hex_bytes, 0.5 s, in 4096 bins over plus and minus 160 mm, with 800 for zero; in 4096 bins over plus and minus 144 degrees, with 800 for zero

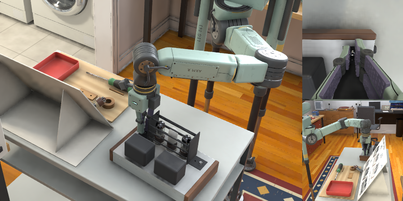R 18 964 1004, 0 100 0, 60 0 80, 8. Base. Camera 1037, 3 65 76, 100 -4 0

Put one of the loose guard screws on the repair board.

8727FE6B5800800800F46800800800
